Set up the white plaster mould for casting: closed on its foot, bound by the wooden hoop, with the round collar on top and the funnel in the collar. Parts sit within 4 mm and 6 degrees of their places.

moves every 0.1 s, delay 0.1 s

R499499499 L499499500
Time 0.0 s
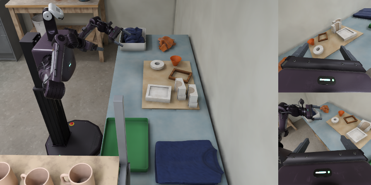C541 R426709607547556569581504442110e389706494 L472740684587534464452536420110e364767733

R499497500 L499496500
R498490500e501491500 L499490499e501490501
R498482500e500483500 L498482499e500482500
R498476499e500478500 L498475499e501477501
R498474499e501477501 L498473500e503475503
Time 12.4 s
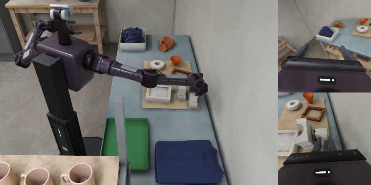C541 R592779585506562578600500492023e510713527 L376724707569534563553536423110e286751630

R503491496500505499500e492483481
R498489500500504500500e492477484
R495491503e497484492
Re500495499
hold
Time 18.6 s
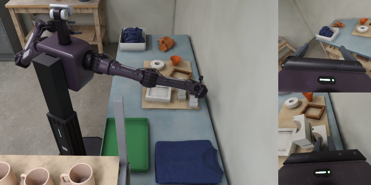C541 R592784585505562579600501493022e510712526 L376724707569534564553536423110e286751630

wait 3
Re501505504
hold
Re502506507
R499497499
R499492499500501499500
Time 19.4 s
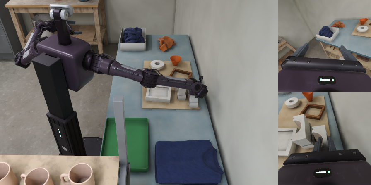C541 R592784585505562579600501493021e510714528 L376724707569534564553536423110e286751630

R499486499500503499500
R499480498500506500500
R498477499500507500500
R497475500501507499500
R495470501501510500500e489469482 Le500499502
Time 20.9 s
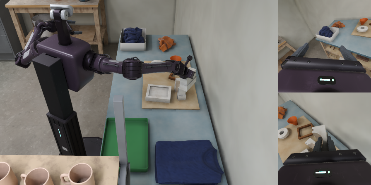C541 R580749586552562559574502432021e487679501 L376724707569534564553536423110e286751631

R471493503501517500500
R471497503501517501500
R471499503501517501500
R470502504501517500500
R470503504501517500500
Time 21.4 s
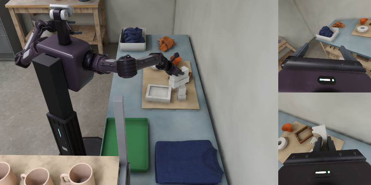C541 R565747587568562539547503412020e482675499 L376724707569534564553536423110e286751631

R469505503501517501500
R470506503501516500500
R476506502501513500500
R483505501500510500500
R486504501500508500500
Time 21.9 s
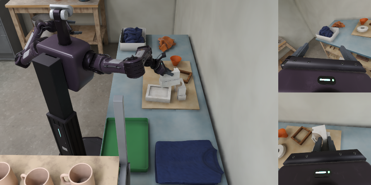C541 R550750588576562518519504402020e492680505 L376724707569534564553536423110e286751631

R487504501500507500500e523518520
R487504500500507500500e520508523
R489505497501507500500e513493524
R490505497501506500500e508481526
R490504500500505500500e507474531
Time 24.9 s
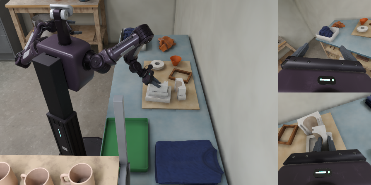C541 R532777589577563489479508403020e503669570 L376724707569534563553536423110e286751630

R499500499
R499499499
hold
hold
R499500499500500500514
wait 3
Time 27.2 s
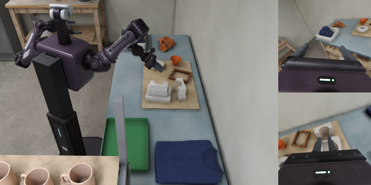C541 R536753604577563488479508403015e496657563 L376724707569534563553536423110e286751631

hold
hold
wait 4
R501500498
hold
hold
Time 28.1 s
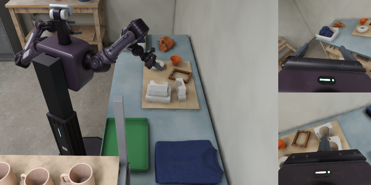C541 R536753603577563489479508402000e496657562 L376724707569534563553536423110e286751630

hold
B500500499
B500501494
B501503487
B501504480
B502505473
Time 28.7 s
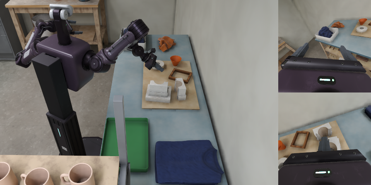C541 R536753601577563487477508403000e496657561 L378724708571534562551536422110e287751633

B502506467
B502507461
B503509455
B503510449
B503510444
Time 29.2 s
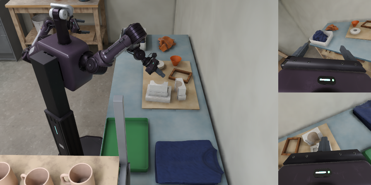C541 R537753583574563477465508407000e492657548 L395724710578534552540536416110e294751648

B504511439
R500500498 B505512434
B505513430
B505514427
B505514424
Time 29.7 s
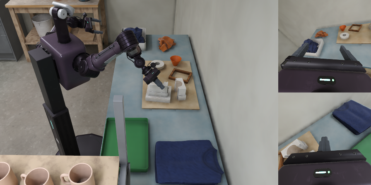C541 R533754550567563460443508418000e481657528 L425724708588534532519536409110e312751672

B505515421
B505515419
B505515418
B506515418
B506516417
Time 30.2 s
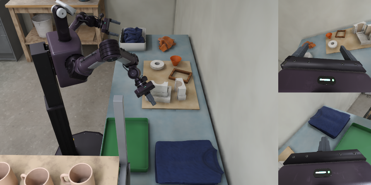C541 R519753516553563443423508436000e460657507 L457724697594534507494536407110e342751694

B506516416
B506515417
B505515419
B505514421
B505514423
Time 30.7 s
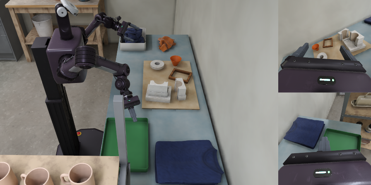C541 R492753483533563429407508464000e433657493 L490724674591534477465536414110e380751708

B505514426
B505513430
B505512434
B504512439
B503511443
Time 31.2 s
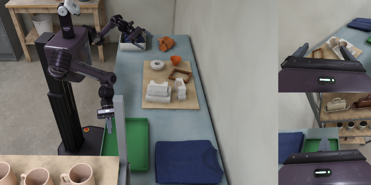C541 R457753461510563423401508493000e406657488 L513724643580534451440536428110e415751709

R498499500 B503509448
B503508454
B502508460
B502507466
B502505472
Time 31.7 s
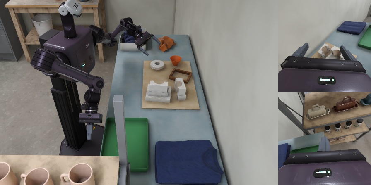C541 R434753453496563422401508511000e388657489 L522724623570534437429536440110e438751704

B501504479
B501503486
B500501492
hold
hold
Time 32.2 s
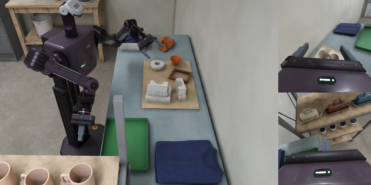C541 R423753451490563423402508520000e381657490 L525724612564534432424536446110e447751701

hold
hold
hold
R499499500500498500500 L501501500500500500460
R498498500500495500500 L503504500500501501460
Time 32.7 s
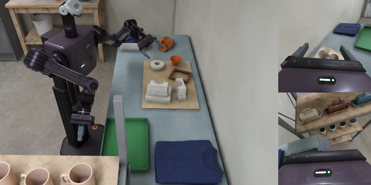C541 R422753451489563423402508520000e381657490 L524724612564534431424536446110e447751701

R498496500500491500500 L507509499500502502460
R498494500499488501500 L512513498501503503500
R499494500499485501500 L517518497501503504460
R499495500500483501500 L520523497501504505460
R499494500499483501500 L521524497501505505465
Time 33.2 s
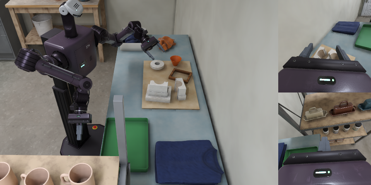C541 R422751450503562422400506501000e369657489 L531730611560538429420533450073e448749702

R499494500499483500500 L522524496501506506500
R500495500499482500500 L523525496502506507500
R500495501499482501500 L523525496502506507500
R500495502499482501500 L522525497502506507500
R501495503499482501500 L522526498502506507500e524484493
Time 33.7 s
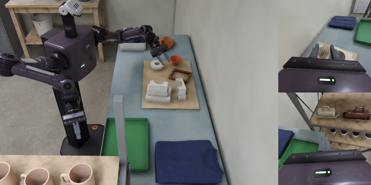C541 R422749450528561426405505468000e340665491 L544744609546546424411523460038e457742702

R500495502499483501500 L523525498502506507500e525488488
R499495502499483500500 L523525497503506507500e527492482
R499494502499482500500 L523525497503506507500
R499494502499482500500 L523525497503506506500
R498494501498482500500e484504517 L522525497503506506500
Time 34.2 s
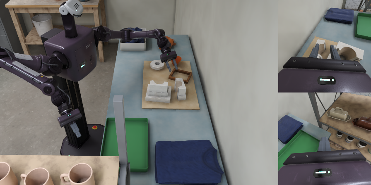C541 R423746452550560438421503439000e325662506 L557759608530555422405511472038e471736695

R498495502498482500500e482511512 L521525496502505506500
R498495502499482500500e487509510 L519522496502504505500e525488469
R498495502499483500500 L517519497503504504500e522482472
R498494503499483499500 L515514499502502503500e519484474
R498494503499483499500 L511511499501501502500e515487478
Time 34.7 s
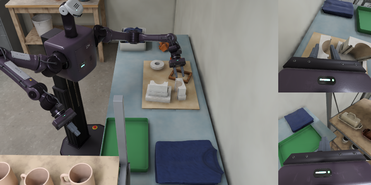C541 R422743452568559456445501417000e317665514 L569772606516560422402502482038e486731679

R497494503499486500500 L506508500501501501500e511489485
R497495503499489500500 L503503500
R497497502499492500500 L501501501501500500500
R498498501500495499500
hold
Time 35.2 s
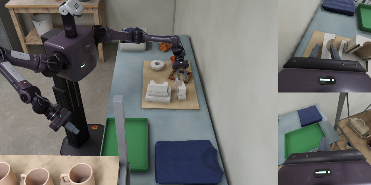C541 R422741453576558472465500406000e315665516 L573776606513561422401500484038e491726673

R499499500500499500500
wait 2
R499500501
hold
R499500501 L498499501
R499500501 L497499501
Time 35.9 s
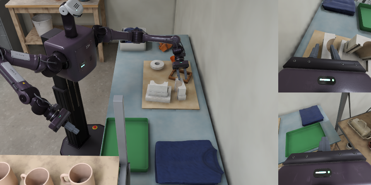C541 R422741454578558474469500405000e315665516 L573776606513562422401500484038e491726673

hold
hold
hold
L499500496500501500500
L498502491500502500500
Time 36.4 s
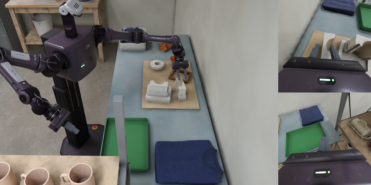C541 R422741454578558474469500405000e315665516 L573776606513562422401500484038e490727673

L498505484499504500500e508493482
L499509482499504500500e509491478
L500511488500503500500e506493482
L498514497e502498491
L498511502e500501496
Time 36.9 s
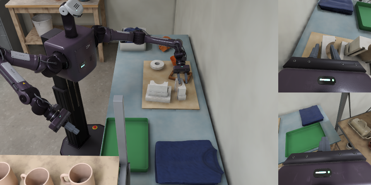C541 R422741453578558474469500405000e315665516 L573781599508561421401500490038e494724665

L498507502e500500498
Le500500498
hold
hold
L499499500500500500462
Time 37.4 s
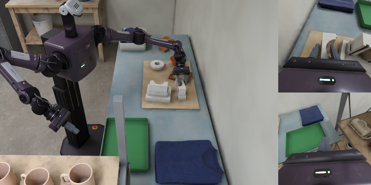C541 R422741454578558474469500405000e315665516 L573784599508561421401500490038e494724665

hold
L498499501
hold
hold
hold
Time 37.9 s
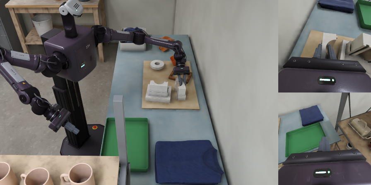C541 R421741454578558474469500405000e315665516 L573784599508561421401499490021e494724665

hold
hold
L498495501500499500500
L498490501500497500500
L499482501499494499500
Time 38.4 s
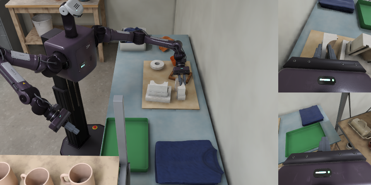C541 R422741454578558474469500405000e315665516 L573784600509562422401499488020e494724666

L498476501499490500500
L495472504499486500500
L493470505499484500500
L489474507499484500500
L486479507499484501500
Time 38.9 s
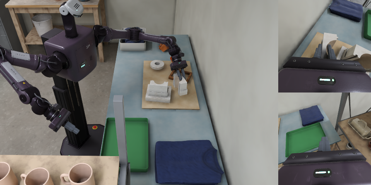C541 R422741454578558474469500405000e315665516 L572771601527562426406499465020e485727683

L484485509499483501500
L483487510499483500500
L481492511499484500500
L481494511499484501500
L481497510499484501500
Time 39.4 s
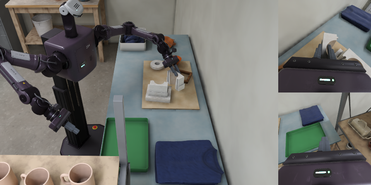C541 R422741454578558474469500405000e315665516 L563766606549562438422498437020e474723699

L481499510499484500500
L480501511499483500500
L480501512499483501500
L479501512499484501500
L479502511499484500500
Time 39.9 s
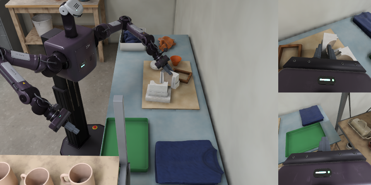C541 R422741454578558474469500405000e316665515 L553767612566562456447497416020e467714706

L478503510499483500500
L477504510499483501500
L476504508499485501500
L477505505499486500500
L480506500500489500500
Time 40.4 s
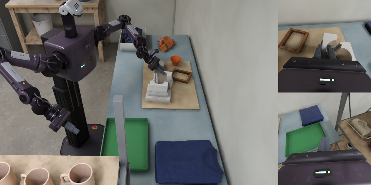C541 R422741454578558474469500405000e316665515 L540769616575562477475495403019e466713707

L484506495500492500500
L490503493
L495502494
L497500497
hold
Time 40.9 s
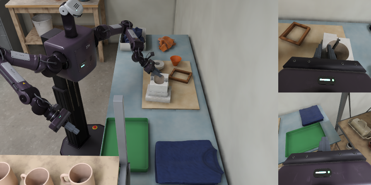C541 R422741454578558474469500405000e316665515 L535772614577562485485495401019e469722703

L499498500499499499500
hold
L498498501500500500500
L498498501
hold
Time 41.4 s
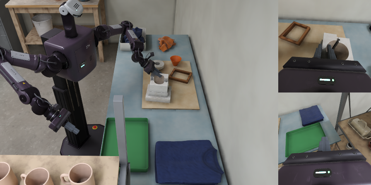C541 R422741454578558474469500405000e316665515 L535773613578561485485495401019e470723703

hold
L499498499500499500500
L499499497500498500500
L499499495500498500500e503518490
L499499495500498501500
L498500496499498501500
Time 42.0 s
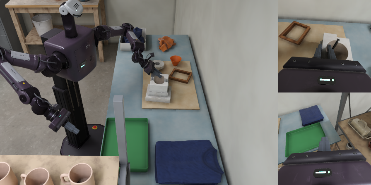C541 R422741454578558474469500405000e316665515 L535773613577562487487496401019e471728700

L498499496
L497500496
L498501497
R499499501 L499502499
L498503500
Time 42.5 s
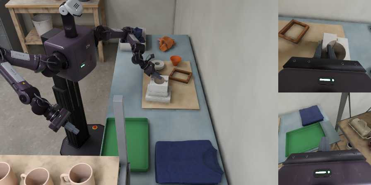C541 R422741454578558474469500405000e316665515 L535774610577563488489495401019e472732697

L498504501
L499504501
L499503501
L498501500
hold
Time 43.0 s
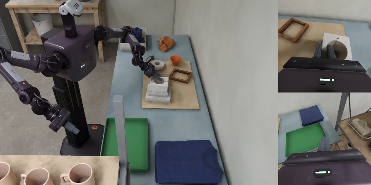C541 R422741454578558474469500405000e316665515 L535777610577563488489495401019e471731698

hold
L499499501
hold
hold
L499498501
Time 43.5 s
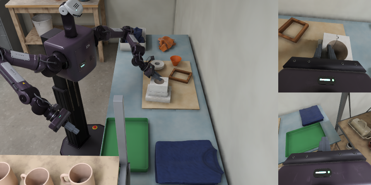C541 R422741454578558474469500405000e316665515 L535777610577563488489495401019e471731698

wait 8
L499499501500500500514
hold
hold
hold
hold
hold
